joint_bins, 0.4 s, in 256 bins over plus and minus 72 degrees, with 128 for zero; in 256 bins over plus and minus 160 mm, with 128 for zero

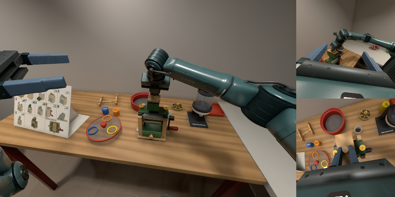R joints 92 5 -79 76 -120 88 69, 583 43 1158, 53 5 -85, 0 -100 -6, 20. L joints 32 37 36 137 -74 87 -4, 327 232 1353, 55 -83 -7, -83 -54 -12, 110. Torso joints 487. Base. Camera 116 12 1435, 82 11 -55, 14 -99 0

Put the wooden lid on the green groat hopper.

129 126 125 129 125 130 129 1 128 128 128 128 128 128 128 255 128 128 128 128
